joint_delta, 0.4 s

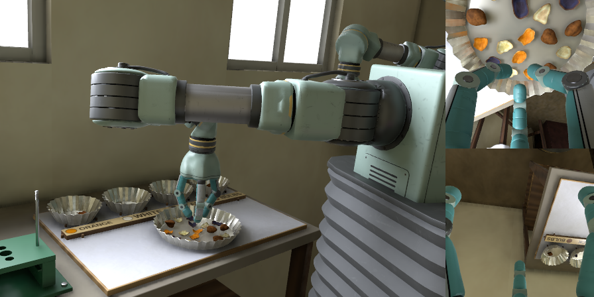R joints 103 23 -84 104 -117 121 132, 448 -64 259, 0 0 -100, 0 100 0, 142, tips 0 -82 147, 71 41 147, -71 41 147. L joints 88 79 -101 132 -128 97 -47, 329 368 79, 0 0 -100, 33 -94 0, 23, tips 0 20 147, 17 -10 147, -17 -9 147. Torso joints 346. Base. Camera -560 646 468, 91 -33 -24, -32 -94 9

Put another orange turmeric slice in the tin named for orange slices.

L441482486482471440583499t500500500i501500499m499500500 B500500500
